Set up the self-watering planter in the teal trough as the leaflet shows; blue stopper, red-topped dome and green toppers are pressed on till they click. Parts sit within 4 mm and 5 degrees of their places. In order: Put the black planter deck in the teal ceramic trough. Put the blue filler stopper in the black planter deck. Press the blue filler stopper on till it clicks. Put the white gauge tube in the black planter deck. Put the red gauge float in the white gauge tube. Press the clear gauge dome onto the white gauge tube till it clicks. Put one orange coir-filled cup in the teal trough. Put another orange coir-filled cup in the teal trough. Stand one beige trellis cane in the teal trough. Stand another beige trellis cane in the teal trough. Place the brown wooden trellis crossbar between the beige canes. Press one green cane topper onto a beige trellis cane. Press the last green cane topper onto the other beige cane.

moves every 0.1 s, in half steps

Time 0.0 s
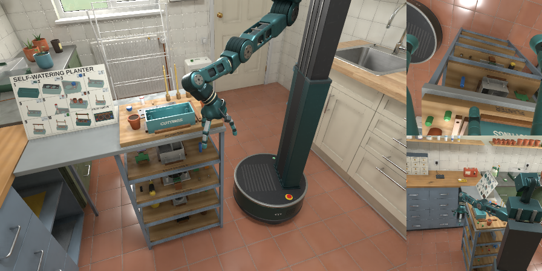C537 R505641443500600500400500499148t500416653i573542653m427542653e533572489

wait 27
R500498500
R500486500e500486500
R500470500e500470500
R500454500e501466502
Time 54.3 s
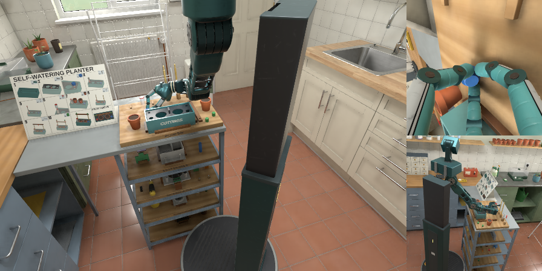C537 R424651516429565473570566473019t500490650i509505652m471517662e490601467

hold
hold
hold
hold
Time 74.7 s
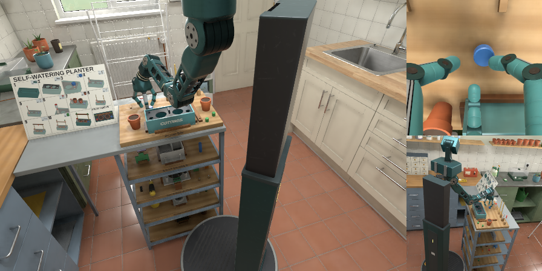C537 R421646516500600500597500477044t500470652i526515652m474515652e473603458

R518500519
hold
hold
hold
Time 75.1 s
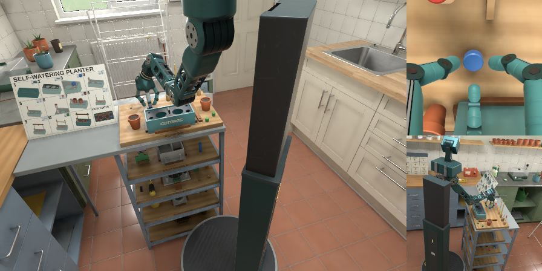C537 R424646519500600500597500477044t500470652i526515652m474515652e474602459

hold
R497502507
R494506512
R492512510
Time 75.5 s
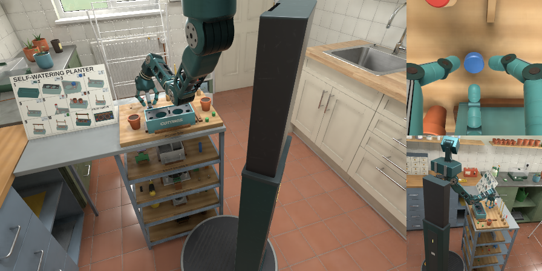C537 R423647520500600500597500477044t500470652i526515652m474515652e474602460

R497518502
R500520500
R502518499
hold
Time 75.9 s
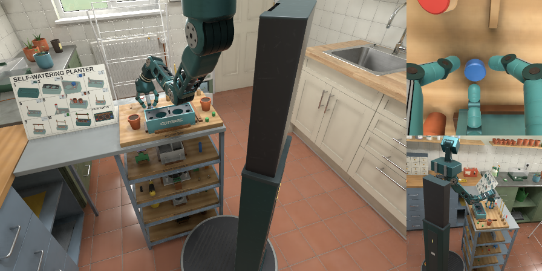C537 R423650520500600500597500477044t500470652i526515652m474515652e474602460

hold
hold
hold
Rt500503500i498499500m503499500
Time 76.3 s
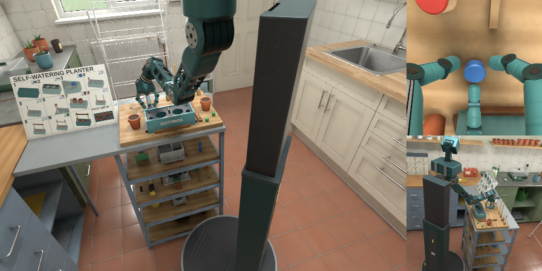C537 R423651520500600500597500477044t500470652i526515652m474515652e474602460

Rt500505500i496498500m504498500
Rt500505500
Rt500505500i496498500m504498500
Rt500505500i496498500m504498500
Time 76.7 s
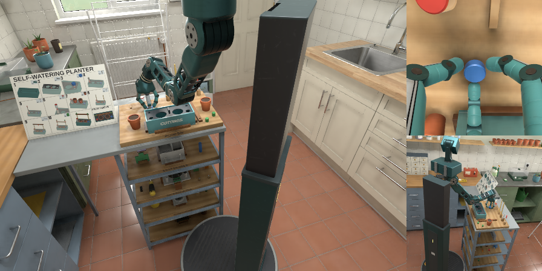C537 R423651520500600500597500477034t500476652i523513652m478513652e474602460

Rt500505500i496498500m504498500
Rt500505500i496498500m504498500
Rt500505500i496498500m504498500
Rt500501499i499499499m501499499
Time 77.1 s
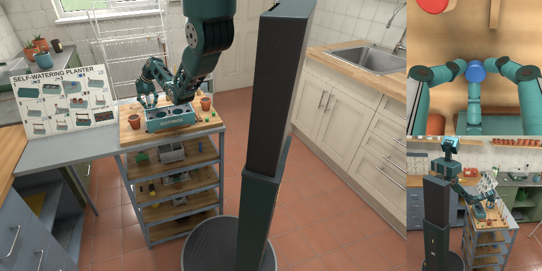C537 R423651520500600500597500477027t500480653i520511653m481511653e474602460

Rt500507496i491495495m509495495
Rt500513493i483490491m516491491
Rt500517492i480488489m520489489
hold
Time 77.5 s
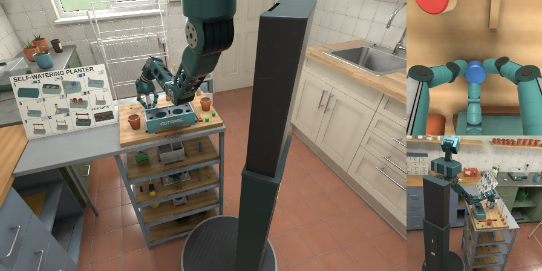C537 R423651520500600500597500477024t500481652i519511652m482510651e474602460

Rt500515493
R502492499502502499500
R510462493502504499500
R528432480500508500500
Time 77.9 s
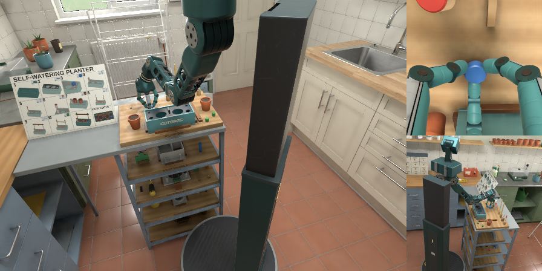C537 R424648520501600500597500475024t500482652i519511652m482510651e474602459

R563418458500514500500t500510496i486492494m513493494
R598422438499518498500t500512495i484491493m515492493
R627430421499524498500t500513494i482490491m517490491
R648444411496528498500t500515493i480489489m519489490
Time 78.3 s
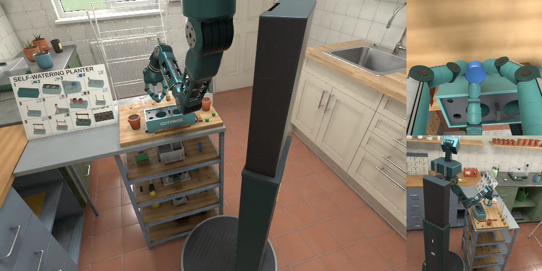C537 R441632509500600501593500464024t500481652i519511652m482510652e483610452

R657468407496530498500
R651496412497532500500
R619520429499528498500
R579532452499522498500
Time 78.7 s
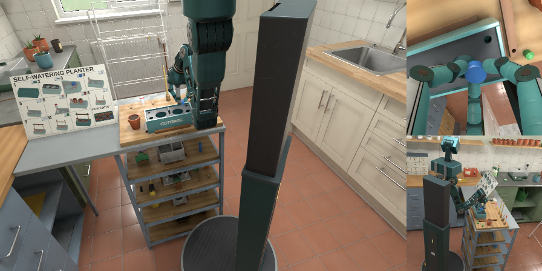C537 R470629492499600501584501445024t500482652i519511652m482510652e497618436

R540528477499514498500
Rt500513494i483490491m516491492
R503504500t500510496i486492493m513493494
hold
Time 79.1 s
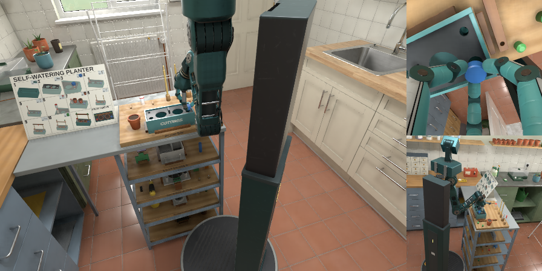C537 R476633489500600501580501440024t500481652i519511652m482510652e499620430

Rt500510495
hold
hold
hold
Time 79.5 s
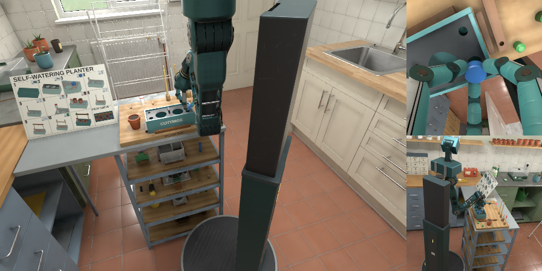C537 R476633489500600500580500440024t500481652i519511652m482510652e499620430

R500506503
R498512504
R500514503
R500512500
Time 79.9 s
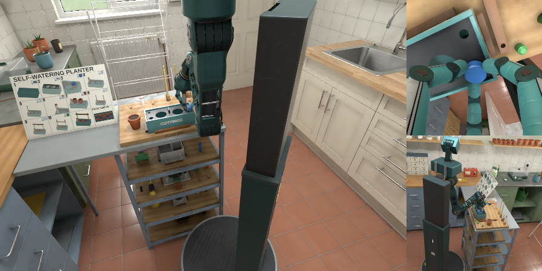C537 R475635489500600500580500440024t500481652i519511652m482510652e499620429

hold
hold
Rt500512495i484491492m516492492
R500502500
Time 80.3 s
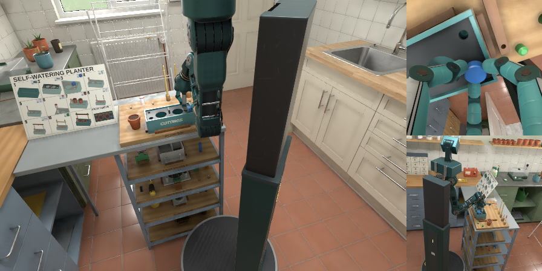C537 R476635489500600501580500440024t500481652i518511652m482510652e499620429

Rt500514494i483490491m517490491
Rt500515493i481489489m519489489
Rt500514494i482490491m518490491
Rt500506497i492495496m508495496
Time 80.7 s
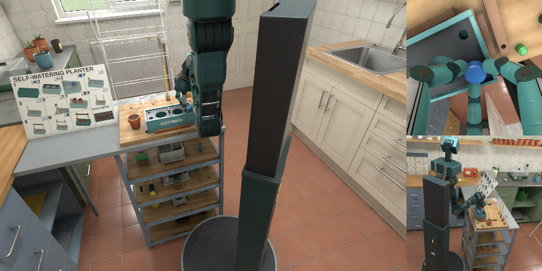C537 R476635489500600501580500440024t500481652i518511652m482510652e499620429

R500500500t500499500i500500501m500500501
Rt500499500i501501500m499501500
Rt500499500i502501500m499501500
Rt500498500i502501500m499501499
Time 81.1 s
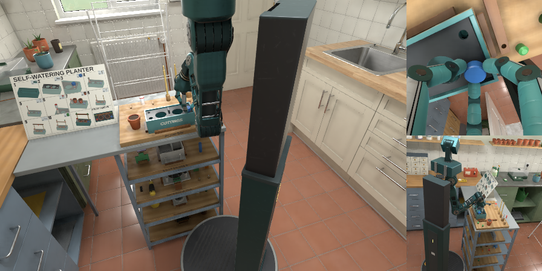C537 R475635489500600500580500440028t500479652i519511652m480512653e499620429

Rt500496499i504502500m497502499
R502492499i505503500
R503480498t500498500i505503501
R502478499t500498501i502501501
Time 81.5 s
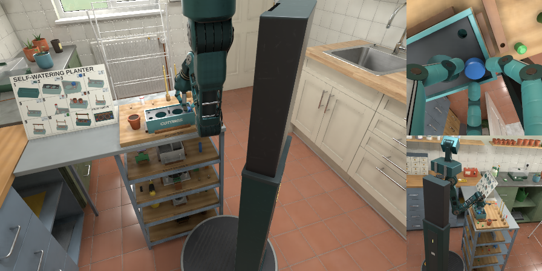C537 R476634489500600501580500440035t500476652i523513652m477513652e499620430

Ri500500501m500500501
Rt500498500
Rt500499500
hold
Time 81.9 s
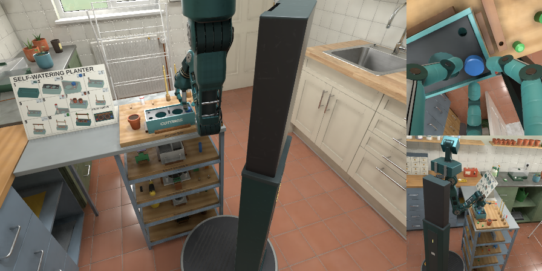C537 R476632489500600500580500440037t500474652i524514653m477513653e499620431

Rt500505500i496497500m504498500
Rt500511500i491495500m509495500
Rt500512500i489494500m511494500
Rt500511500i489494500m511494500
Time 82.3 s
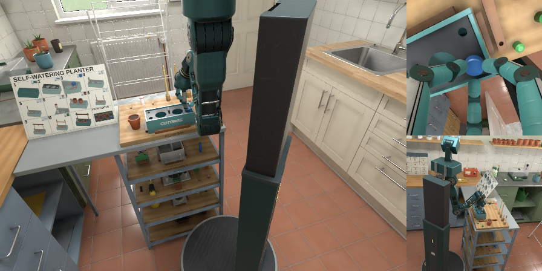C537 R476632489500600500580500440020t500483652i517510653m484509653e499620431

Rt500504498i494497497m506497497
Rt500501500i498499499m502499499
Rt500501500i498499499m502499499
Rt500507497i491495496m509495496
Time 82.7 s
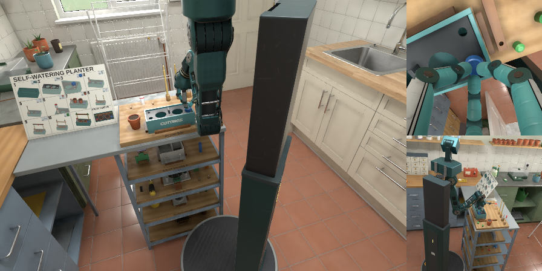C537 R476632489500600500580500440008t500487652i511506652m490506652e499620431

Rt500501500i500500501m500500501
Rt500501500i499500500m501500500
Rt500501500i498499499m502499499
Rt500499500i501500500m499500500
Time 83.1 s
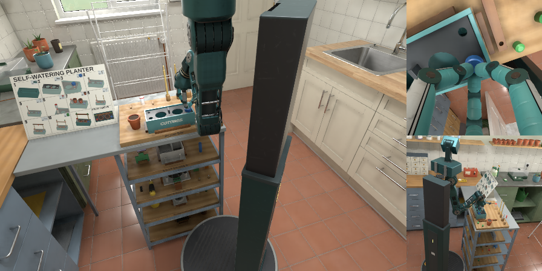C537 R476632489500600500580500440002t500490651i508505651m492504651e499620431

R499502498t500504498i494496497m506496497
R500508500t500509495i487493492m513493492
R500514500t500512494i484491490m516491490
R500516500t500498502i503501502m497502502
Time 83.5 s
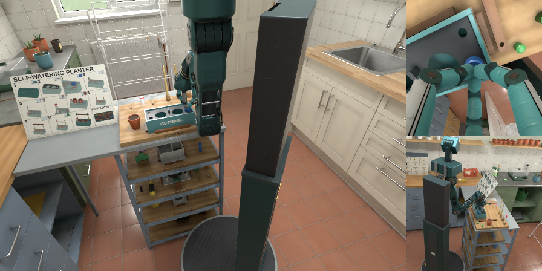C537 R476634489500600501580500440000t500492650i506504650m494503650e499620430

R499516498t500498501i501501501m499500501
R499522498497500500500t500502499i496498498m504498498
R500524500t500506497i491495494m510494494
R499524498t500507496i489494493m511494493
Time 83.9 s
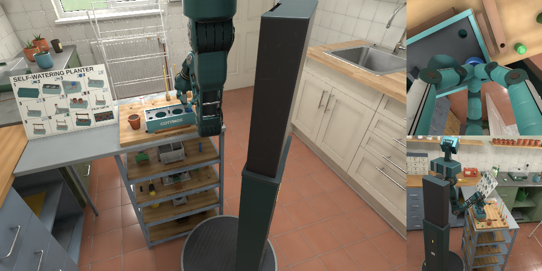C537 R476634489499600501580501440000t500492650i507504650m494504650e499620429

R499520498t500509496i486492492m514492492
R500512497t500510495i485491491m515491491
R500504497t500511495i484491490m516491490
R500494497i485491490
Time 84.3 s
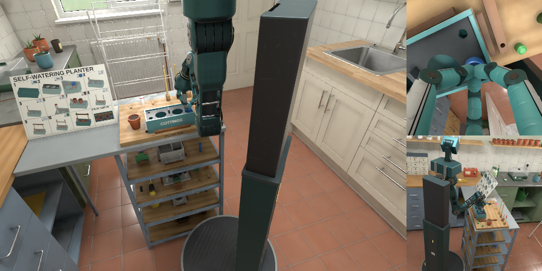C537 R476634489500600501580501440000t500493650i506503650m494503650e499620430

R500488497t500510495i486492491m514492491
Rt500497502i503502502m497502502
hold
hold
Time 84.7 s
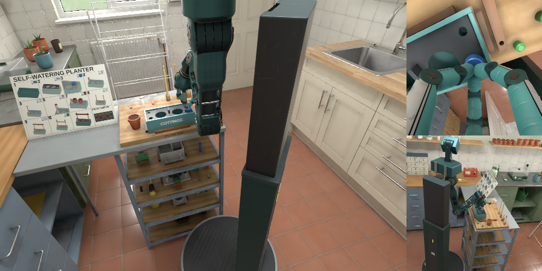C537 R476632489500600500580500440002t500491652i508505652m492505652e499620431

hold
hold
hold
R500494500
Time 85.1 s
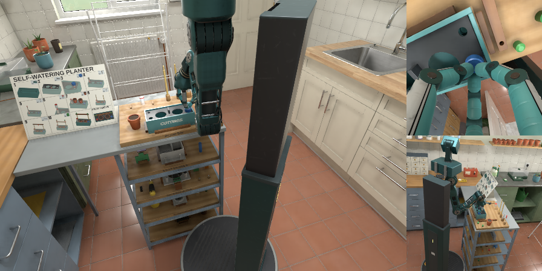C537 R476632489500600500580500440003t500490652i509505652m491505652e499620431

R500482500e500482500
R500466500e500464497
R500452500e500452500
R500446500e499452506
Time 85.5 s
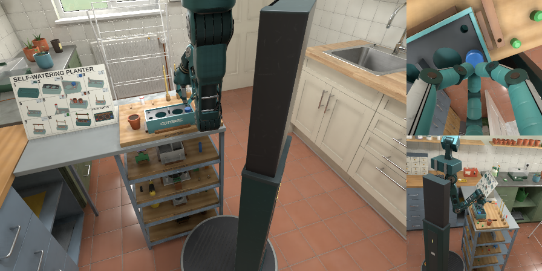C537 R476626489500600500580500440004t500490652i509505652m491505652e499614431

R500446500e499452506
R500452500e498454501
R500462500e501458494
R500478500e502470489
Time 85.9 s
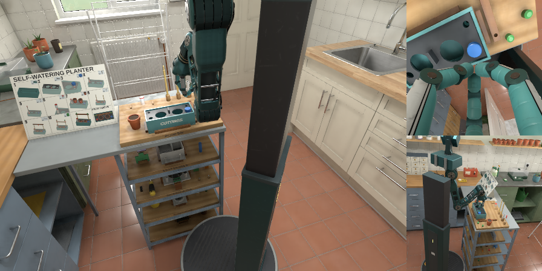C537 R476616489500600500580500440004t500490652i509505652m491505652e499604432

hold
hold
R500500500
hold
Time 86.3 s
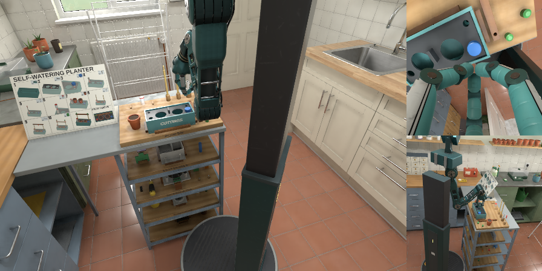C537 R476615489500600500580500440004t500490652i509505652m491505652e499602431

hold
R504500537500496500500t500495500i504502500m496502500
R508502577500492500500t500490500i509505500m491505500
R513506623500488500500t500485500i513508500m487508500
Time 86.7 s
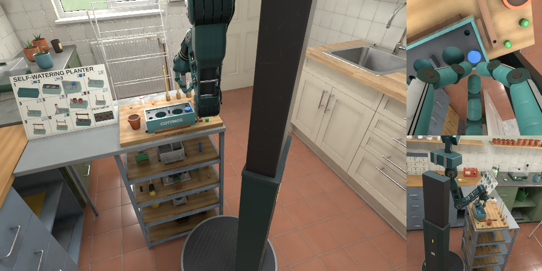C537 R476615496500600500582500442011t500485652i512507652m488507652e498601437

R516508652500484500500i511506501
R517508667500482500500
R514508663501482502500
R505510643504484502500
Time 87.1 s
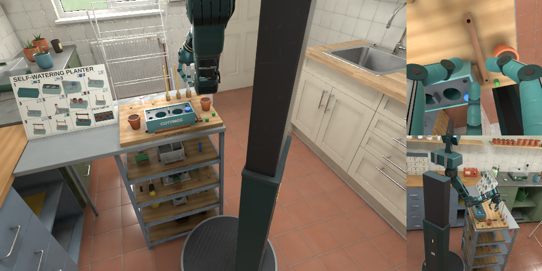C537 R479617528500600498588499452035t500474652i522513653m478513652e499589462

R497510622504484502500
R489514606503484500500
R475530586504484499500
R462550564504484499500
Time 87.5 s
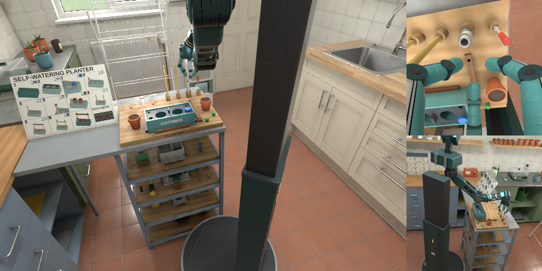C537 R477621550500600499593500462035t500474652i522513653m478513652e498573479

R468566535504488499500
R485568513
R497562500
R500542500
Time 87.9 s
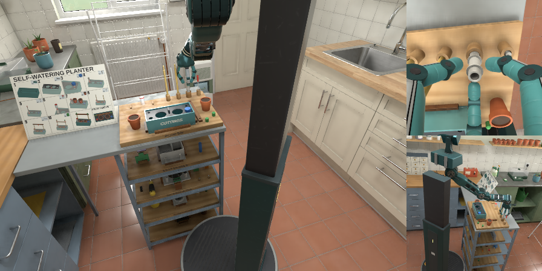C537 R473634555500600500595500467035t500474652i522513653m478513652e496567484

R500524500
R500510500500500500500
hold
hold
